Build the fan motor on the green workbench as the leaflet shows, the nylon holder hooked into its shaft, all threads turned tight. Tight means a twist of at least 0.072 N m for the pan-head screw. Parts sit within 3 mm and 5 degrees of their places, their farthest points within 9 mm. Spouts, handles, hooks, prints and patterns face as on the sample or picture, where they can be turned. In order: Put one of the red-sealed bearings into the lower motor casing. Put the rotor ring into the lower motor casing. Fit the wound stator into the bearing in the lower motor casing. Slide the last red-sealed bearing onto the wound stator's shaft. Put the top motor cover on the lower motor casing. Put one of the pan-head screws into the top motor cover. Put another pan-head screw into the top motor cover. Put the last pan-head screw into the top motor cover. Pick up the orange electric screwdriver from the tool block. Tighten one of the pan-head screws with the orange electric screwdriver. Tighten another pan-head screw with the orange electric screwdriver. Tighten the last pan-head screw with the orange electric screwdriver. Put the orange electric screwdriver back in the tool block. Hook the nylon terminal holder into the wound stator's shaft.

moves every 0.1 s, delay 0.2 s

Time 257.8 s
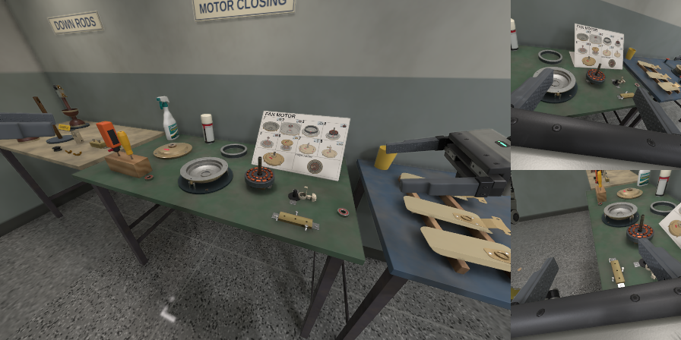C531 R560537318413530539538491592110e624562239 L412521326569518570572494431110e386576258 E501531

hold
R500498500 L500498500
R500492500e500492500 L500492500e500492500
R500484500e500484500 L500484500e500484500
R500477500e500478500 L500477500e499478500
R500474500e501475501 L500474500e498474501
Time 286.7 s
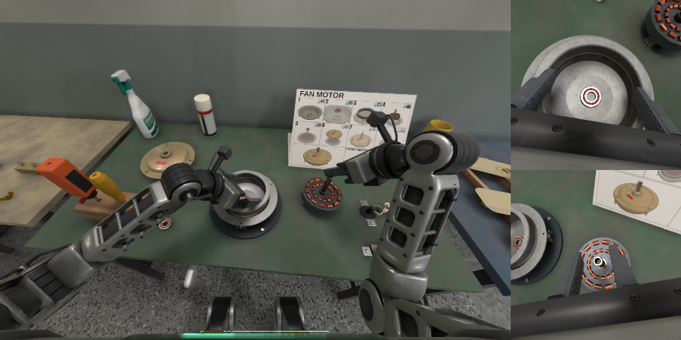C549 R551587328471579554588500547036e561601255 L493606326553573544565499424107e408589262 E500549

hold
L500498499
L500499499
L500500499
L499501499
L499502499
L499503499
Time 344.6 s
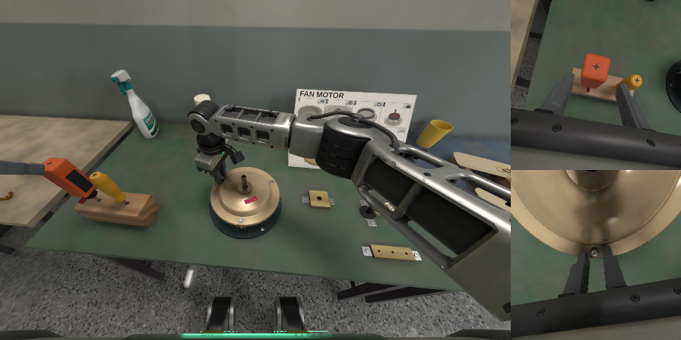C549 R472608338500600503461503408019e536547305 L386563309507578562599500489058e376531203 E500549

R523467509498497495525 L500519513
R536470509497496493500 L501522515
R546478505497495493500 L501523515
R552487501497495493500e539490505 L501521514
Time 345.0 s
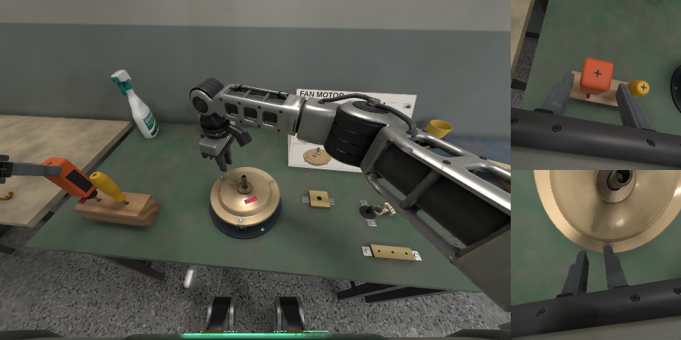C549 R477597341504600502464503407022e539541307 L386569313507578562599500489058e374530207 E500549

R555493498497496493500e541492503 L502518512
R555499495497496493500 L501512508
R555502493497495493500 L500506504500500500460
R555505492498495492500 L500502501500500500460
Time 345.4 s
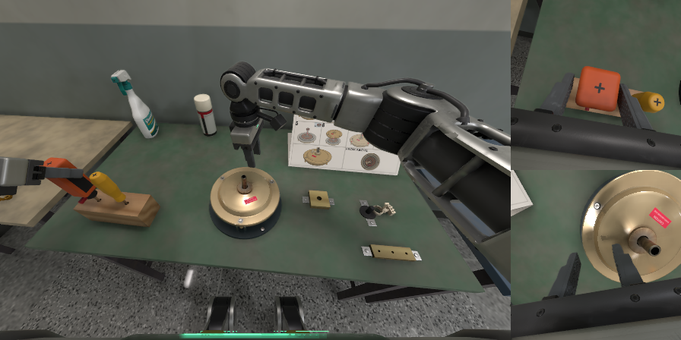C549 R499591341514599498471502404044e555537309 L387578319507578562599500489058e372529213 E500549

R555506492498496492500 L500501500500500500460
R554508491498496492500e537492491 L500501500500500500490
R553509490498495493500e537485489 L500501500500500500490
R553509489498495493500 L500501500500500499490
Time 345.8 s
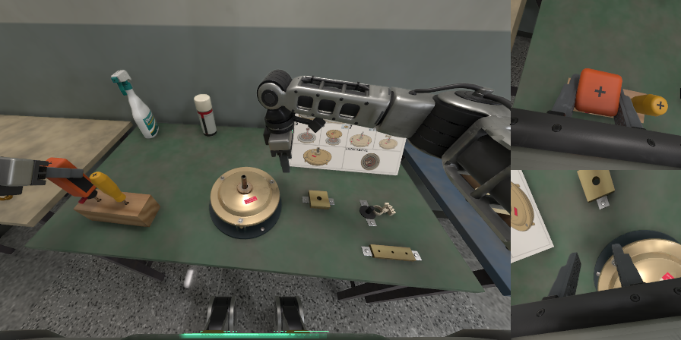C549 R526593337526596496479502402044e573537307 L387579320507578562599500489042e372529215 E500549

R553510489498496492500
R553511488498496492500
R552510487499496493500
R552511486499495493500
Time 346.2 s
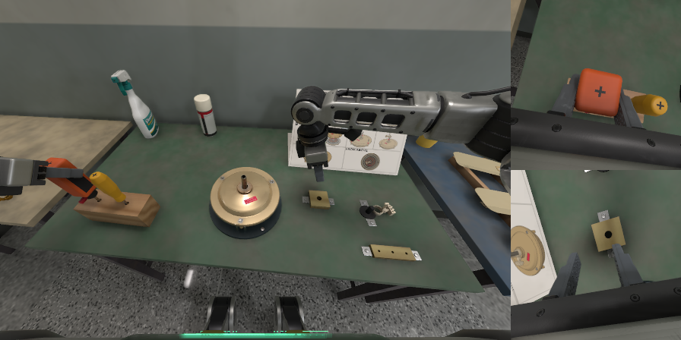C549 R547596333536593496485501401044e589534301 L387579320507578562599500489042e372529215 E500549

R552512486499495492500
R551512485499496492500e526499477
R550511483499496492500e526496475
R549510482499495493500
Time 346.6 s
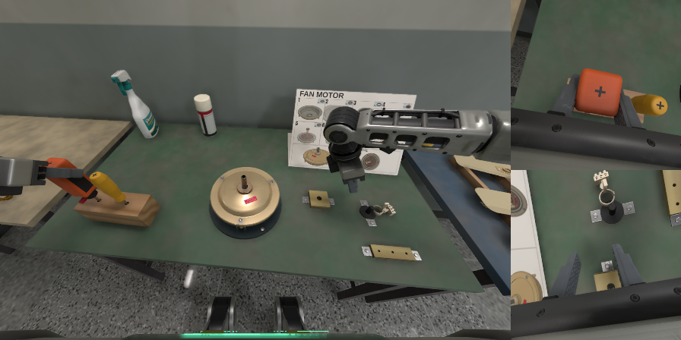C549 R573602326547588498493501400044e603535291 L387579320507578562599500489042e372529215 E500549

R546510481499496493500
R536508484500497494500
R524505489500498496500
R512502495500499498500
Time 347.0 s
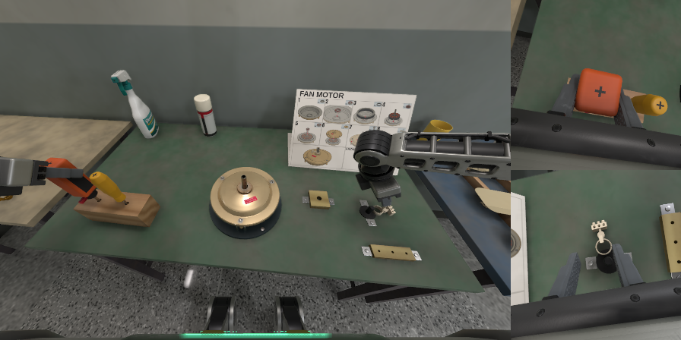C549 R593607318556583500499500400044e614534279 L387579320507578562599500489042e372529215 E500549

hold
hold
hold
hold
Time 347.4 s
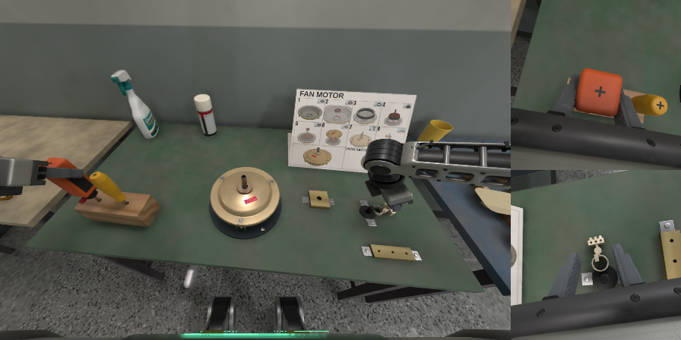C549 R598607316558581501501500400044e618534274 L387579320507578562599500489042e372529215 E500549

hold
hold
L500494500
L500486500
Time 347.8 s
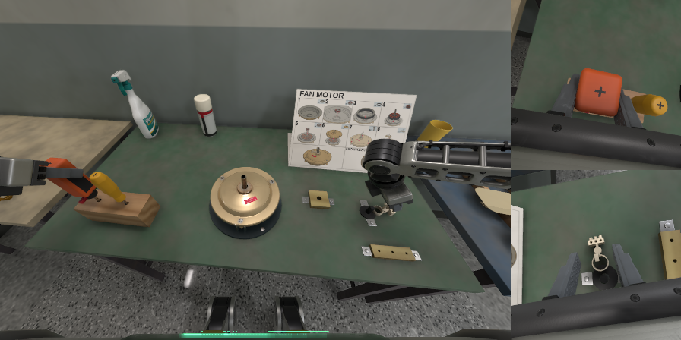C549 R598607316558581501501500400044e618534274 L387579320507578562599500489042e372529215 E500549

L500473500
L501463500
L501460501500501500500e499504504
L504462503500502500500e497504509
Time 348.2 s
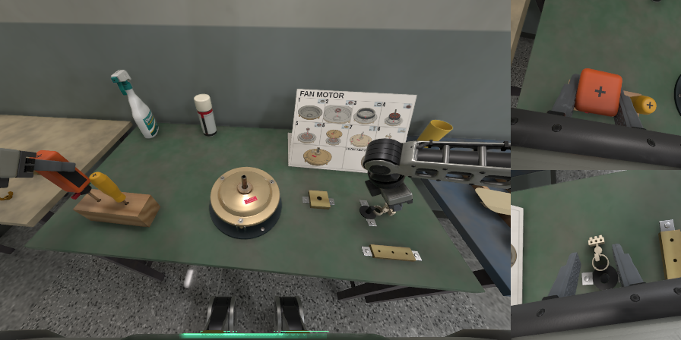C549 R598607316558581501501500400044e618534274 L387572320507578562599499489042e372529214 E500549

L513467511501505500500e495501518
L525473518501509500500
L537480523500512500500
L546485523500515500500
